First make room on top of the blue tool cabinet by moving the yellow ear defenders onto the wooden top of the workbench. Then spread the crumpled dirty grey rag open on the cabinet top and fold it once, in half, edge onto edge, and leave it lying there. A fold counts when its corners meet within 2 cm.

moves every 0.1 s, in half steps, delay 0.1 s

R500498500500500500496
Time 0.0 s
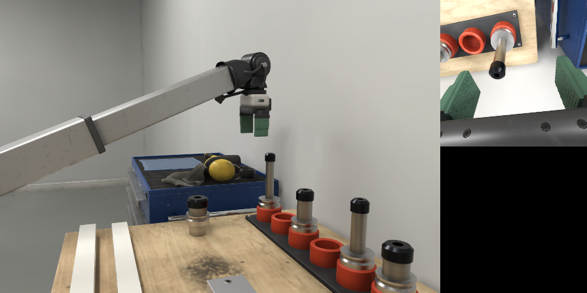C509 R524535511500600500469500595094e503494499

R498496511503496497500
R496494534506490489489
R492494561506482489500
R489496586502476495492
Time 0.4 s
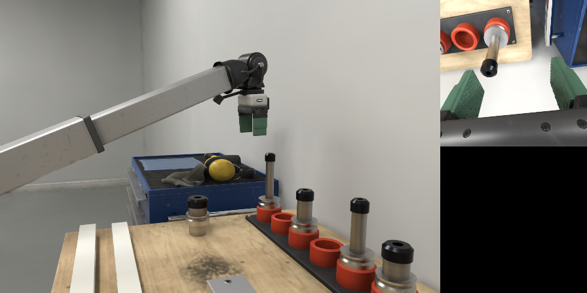C509 R522534518505600503463499593083e500493504

R494506599498472501500
R501516603496470501493
R508526602497470503500
R514534597497470503493
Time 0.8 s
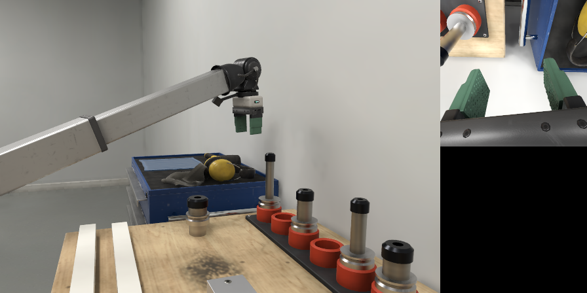C509 R522537539503600502444500583068e501496524

R518540596497470503500
R522540595497470503493
R521538593500472500500
R522536588504474494495
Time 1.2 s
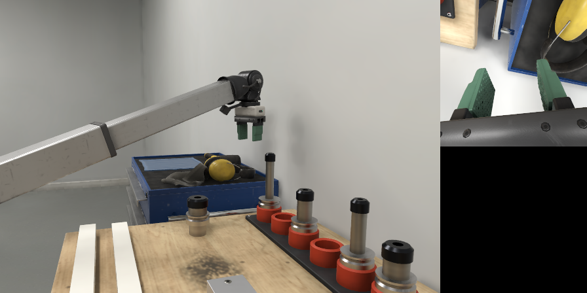C509 R526546559501600501428500570054e506504544

R519532581509474486500
R519534576514476480497
R518548564514480480500
R515564550509486486500
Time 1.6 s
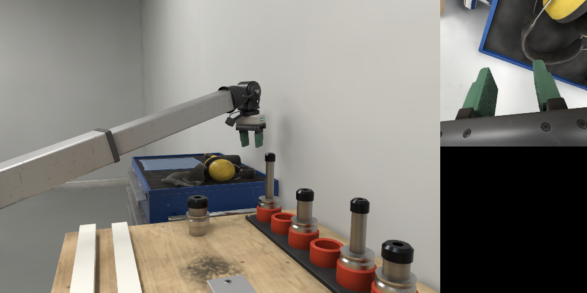C509 R529555575512599509418505557046e504512555

R508566531504492494500
R503556514499496503500
R501536502
hold
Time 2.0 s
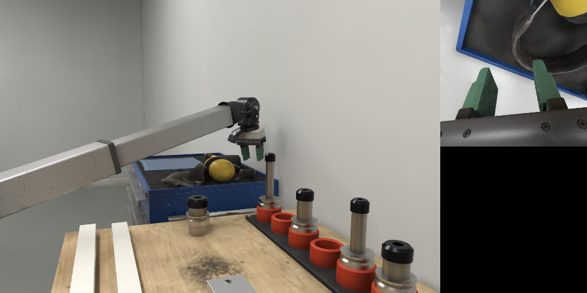C509 R530567579513599510415505553046e505523558

R499500496
hold
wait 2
R501496497
R500494496
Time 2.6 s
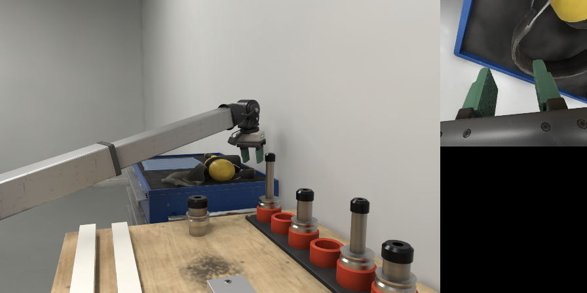C509 R530567579513599511416505553046e505523558

R500492496
R501494497
hold
hold
R499520498499500503500
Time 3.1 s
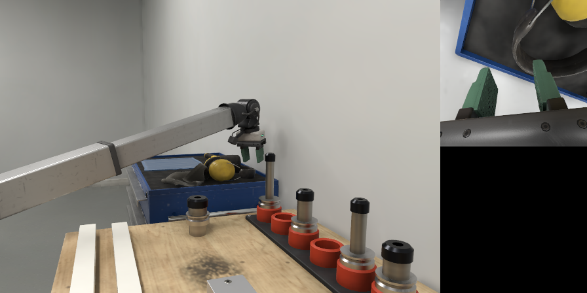C509 R530567579513599511416505553046e505523558

R499544498495500504500
R499556498496500506500
R499552498496500506500
R500546496496500506500
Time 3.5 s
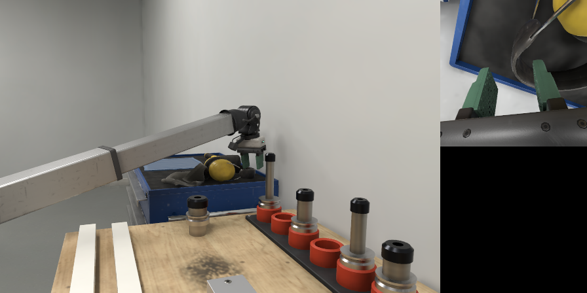C509 R530576579510599508415504553046e506532559

R501540497496500506473
R499524496491500510500
R497506497489500515500
R499496496492500512500
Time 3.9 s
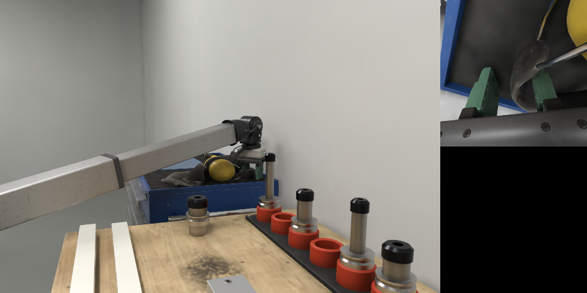C509 R530583579504600503415502553019e509537562

hold
R499498498498500501500
R499496498500500500481
R499496498500500500500
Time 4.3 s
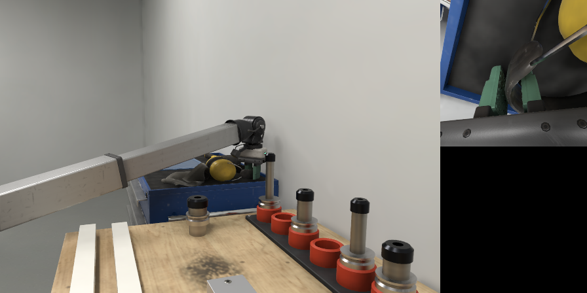C509 R529582579500600500415500553013e510537563

R501500497
hold
hold
hold
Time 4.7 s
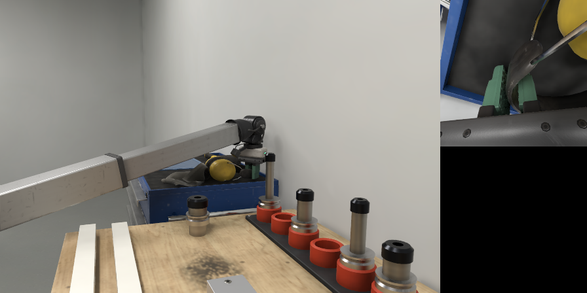C509 R529582578499600500415499553013e511537562

R501496497500500496500
R504482499506500487500
R504466500512500480500
R501452497511500485500
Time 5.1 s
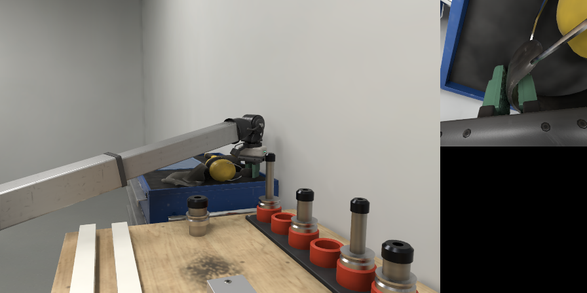C509 R530578579507600506415503553013e508534560

R494444491
R490434487
R487428484499500503500
R490436485
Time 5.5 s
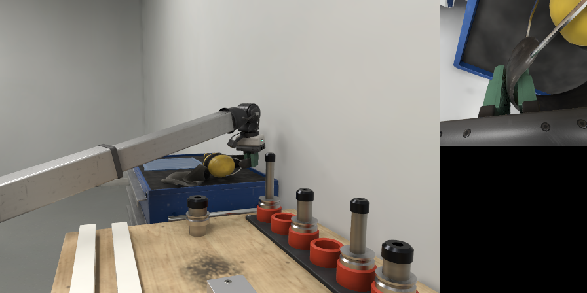C509 R528567577509599507415504553012e505523558

R493452488499500503500
R495472493499500503500
hold
hold
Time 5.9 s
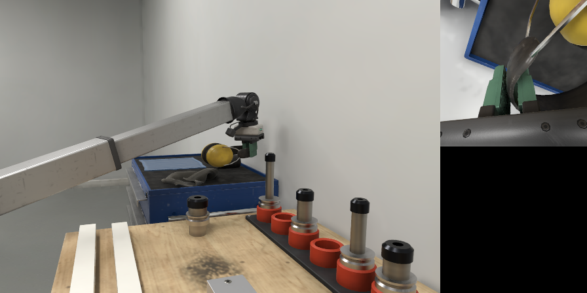C509 R527561575508599506415504553012e504518557

hold
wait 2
R487496477500500504500
R469494454
R453492428498500505500
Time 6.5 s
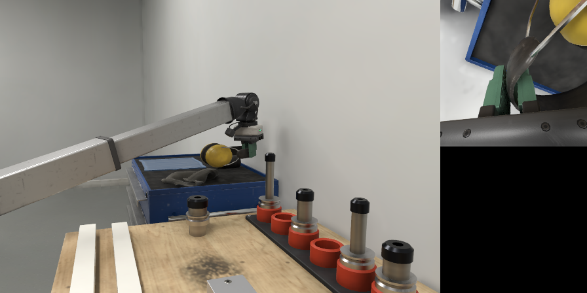C509 R525561571507600505415503553012e502518553

R441492416498500505500
R437492404497500508500
R435490401497500508500
R443490398496500506500
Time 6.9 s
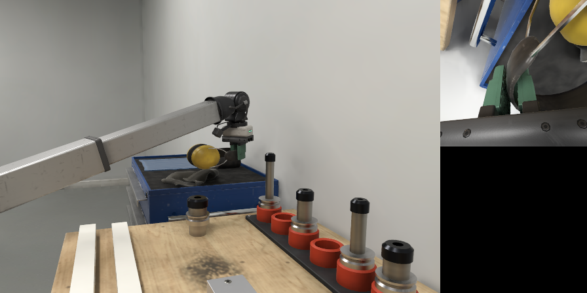C509 R512560553504600503415501553012e491517536

R448492396496500506500
R458494392497500508500
R467494388497500508500
R479494386
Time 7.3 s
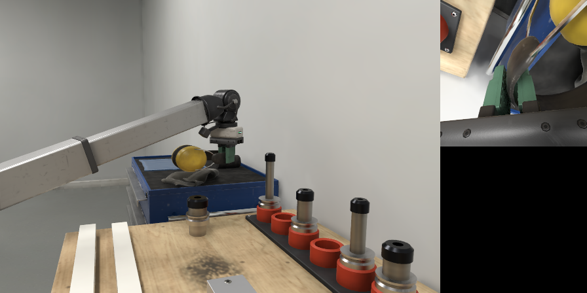C509 R503560531500600501415500553012e484517516

R488494387500500504500
R500494384
R509494387503500501500
R518496386
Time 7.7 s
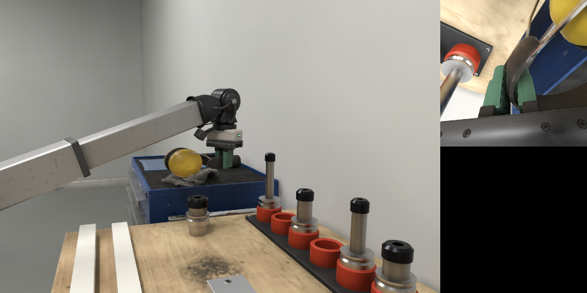C509 R503559507499600501415499553012e483517494

R522498386503502501500
R525498387
R525500387
R525506389501500502500
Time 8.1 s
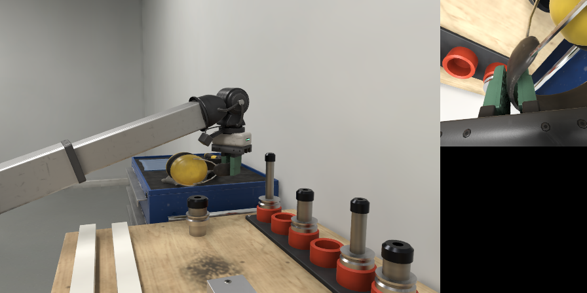C509 R508559484499600503415498553012e487517472

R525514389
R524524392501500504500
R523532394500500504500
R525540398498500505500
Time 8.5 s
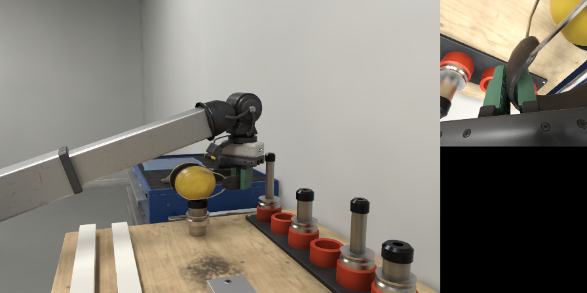C509 R514564462498600504415496553012e492522451

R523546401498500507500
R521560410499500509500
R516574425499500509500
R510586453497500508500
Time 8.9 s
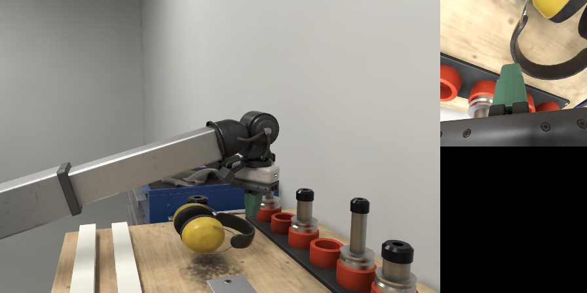C509 R518577443493600503415492553000e498534435

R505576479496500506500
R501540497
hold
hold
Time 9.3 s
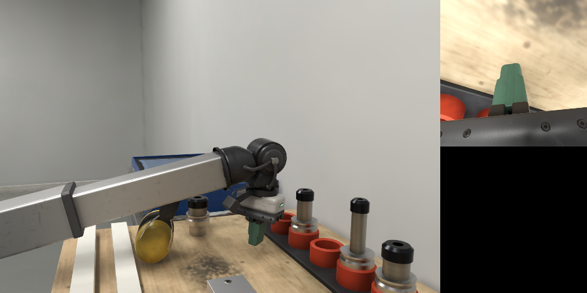C509 R519587441490600501416491553000e500543433

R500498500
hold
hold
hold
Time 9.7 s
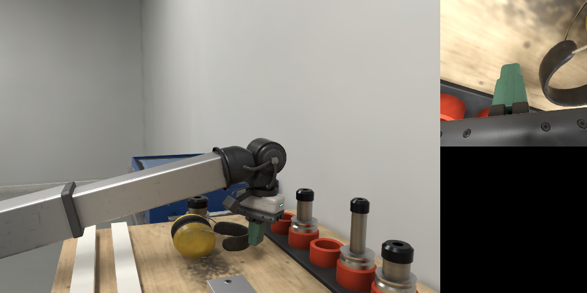C509 R519587441490600501416491553000e500543433

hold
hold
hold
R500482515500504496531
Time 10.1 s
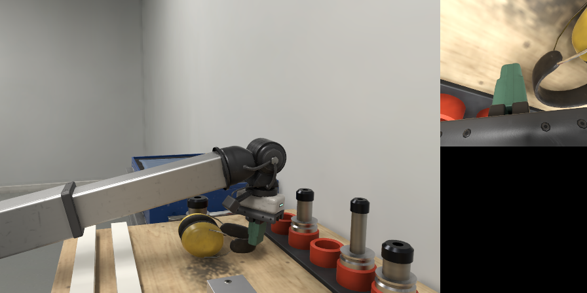C509 R519587441491600501416491553000e500543433

R500470532498508490540
R497490553497510486540
R498522561497510488531
R499546546499508492500
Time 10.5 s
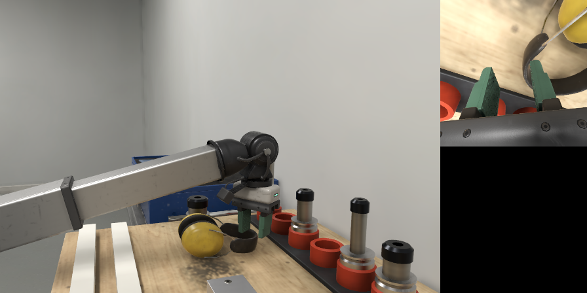C509 R518586450498600500419499558046e496542442

R500554517
R500550500
R500542500
R500524500
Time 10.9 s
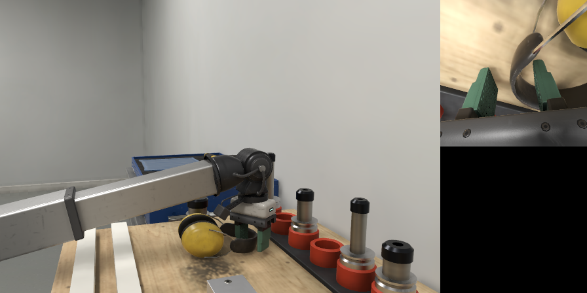C509 R518597452500600500420500560046e495551444

hold
hold
R500498500500500500473
hold
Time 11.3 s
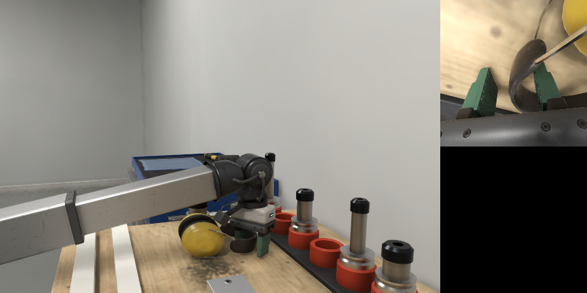C509 R518598452500600500420500560046e495552444

hold
hold
R502498499500500500481
hold
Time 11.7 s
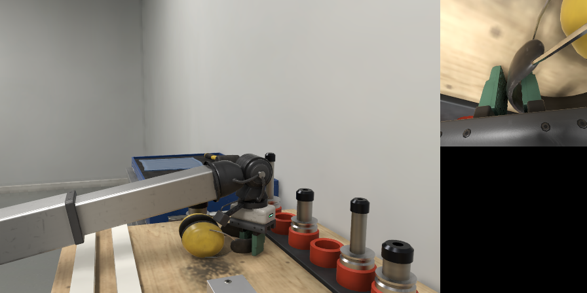C509 R518598452500600500420500560014e495552444

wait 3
R499500498
hold
hold
R501490497
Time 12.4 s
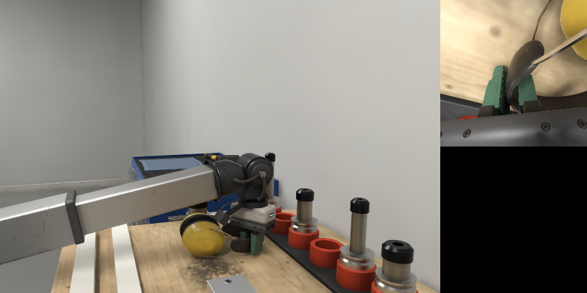C509 R518597452499600501420499560013e495552444

R500470496
R501454491
R500450485
R500462485
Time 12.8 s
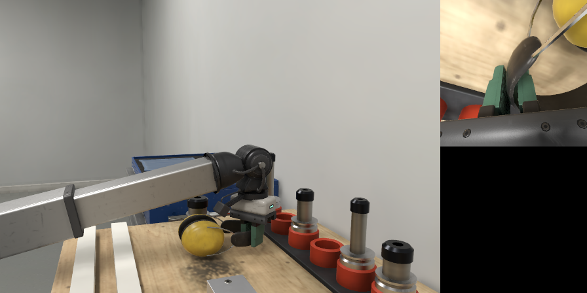C509 R518590451501600500420501560012e494546443

hold
R499492498
R499496498
hold
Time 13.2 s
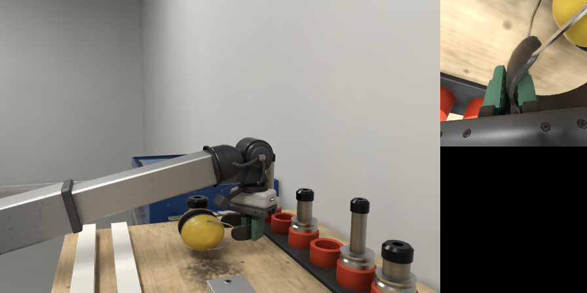C509 R518588450501600500420501560012e494543442

R500498489500500506500
R500498472503500512500
R500504457504500516500
R498512451504500516500
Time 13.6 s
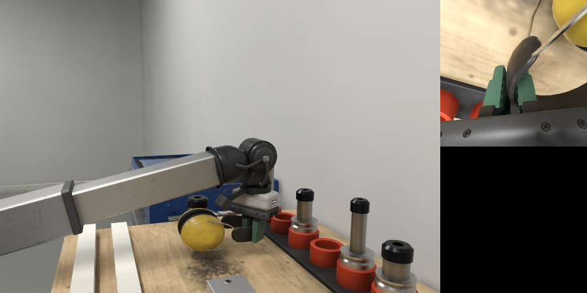C509 R518588445495600501420495560012e497544437

R499522460503500512500
R499530477500500506500
R502534493
R500530500
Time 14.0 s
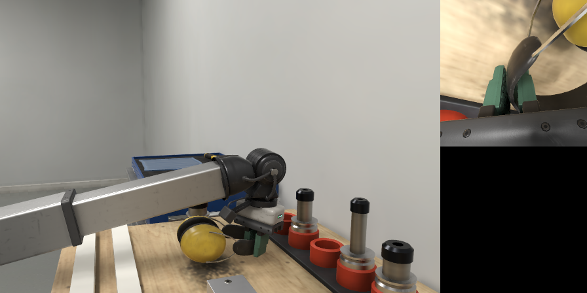C509 R518596439490599502420491559012e499550432

R500520500500500500533
R500508500500500500500
hold
hold
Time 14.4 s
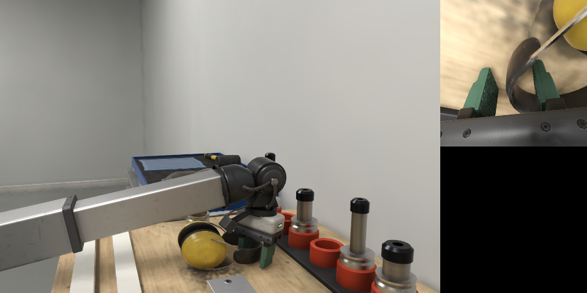C509 R518597439490599502420491559045e499552431

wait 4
R499500503
hold
hold
hold
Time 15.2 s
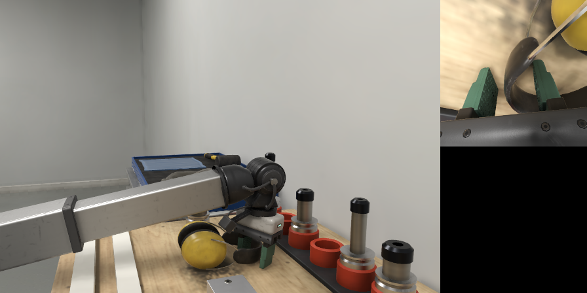C509 R518598440490599502420491559045e499553432

R500474500500496500500
R501446502499490498500
R495422515500484496500
R488414535502482495500
R477422563502480495500
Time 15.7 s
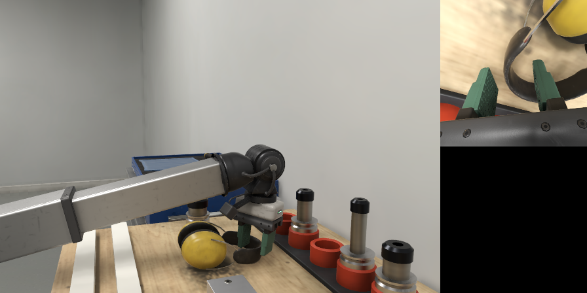C509 R517586442492600501415492553045e497540435

R469442585502480495500
R464454600502480495500
R465458602502480495497
R465460604500480496500
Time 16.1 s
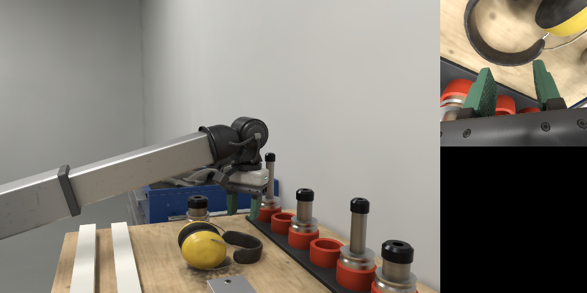C509 R510573462496600502408495538045e489530452

R467462603501480497500
R470466604501480497500
R473472607502478499500
R477480612500478500500
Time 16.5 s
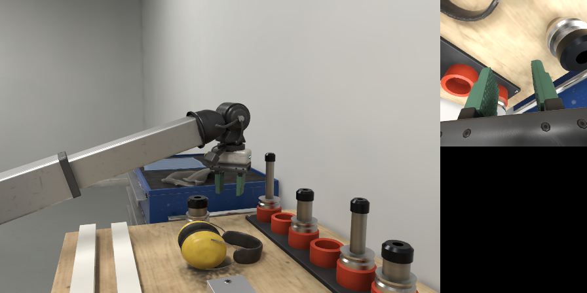C509 R504567481498600502404497526042e483524472

R482486612499480503500
R486492613499480503497
R490496611499480503500
R492502612499480503500
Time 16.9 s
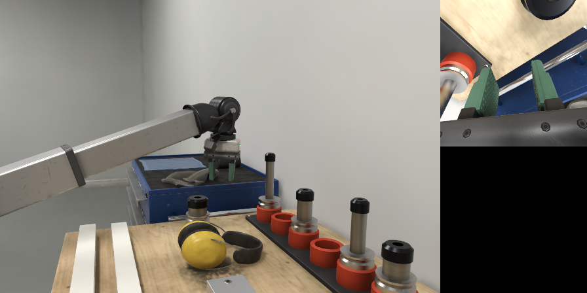C509 R500565504496600500401496511042e481522494

R495504614500480500497
R496504615501480497500
R497504613501480497500
R495504614502480499500
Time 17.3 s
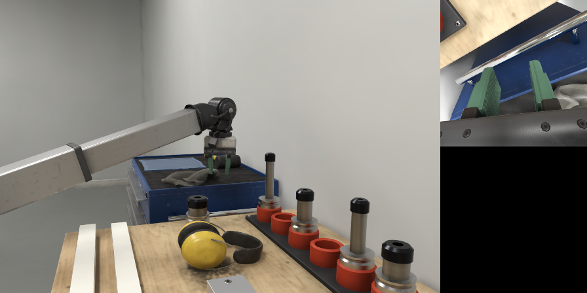C509 R498566528497600499400497497038e480523517

R495504614502480499500
R497504613501480497500
R497504613501480497497
R497504613501480497500
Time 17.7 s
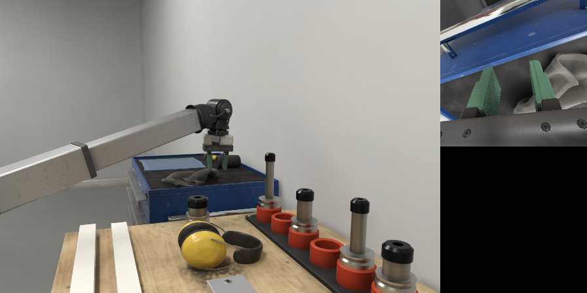C509 R497567552498600499402498483038e479524539

R495506614502480499500
R495506614502480499500
R494506612501480497500
R497514607501482497500
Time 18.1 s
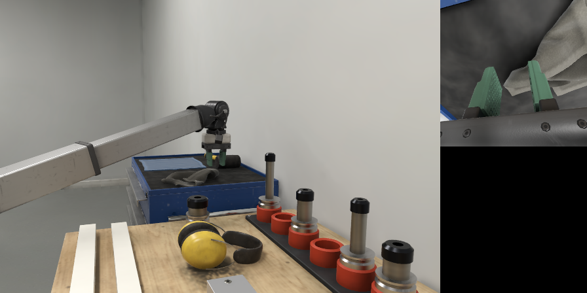C509 R495569576499600500405499468035e478525562

R496528594502484499500
R499548558502490499500
R500558522
R502552499
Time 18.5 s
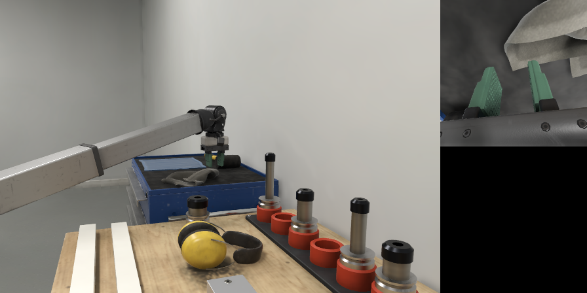C509 R494577592500600500409500460035e477534574

R500534496500500500500
R499516498
R501504497
hold
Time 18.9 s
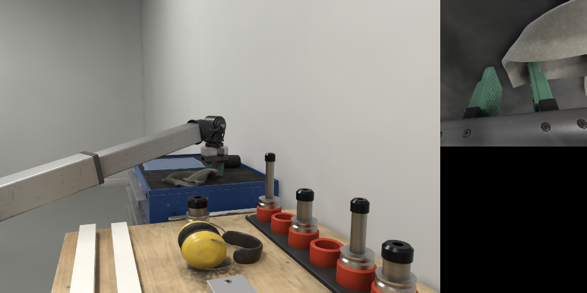C509 R494583592500600500409500459035e477538575

hold
R501502497500500500487
hold
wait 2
R503502497502500499490
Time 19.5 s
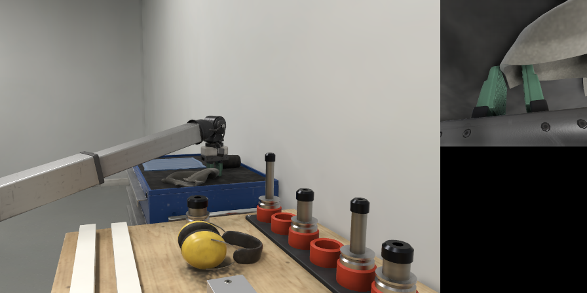C509 R494583592500600500409500459022e477538575

R501502497
R502502499500500500493
R502502499500500500494
R503502497500500500495
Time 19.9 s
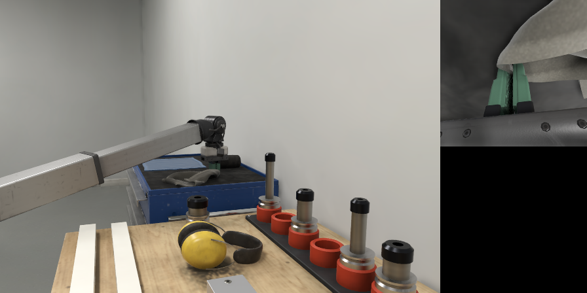C509 R494583592500600500409500459004e477538575

R501502497
R502498499
R505480502500504500500
R509458507500508500500
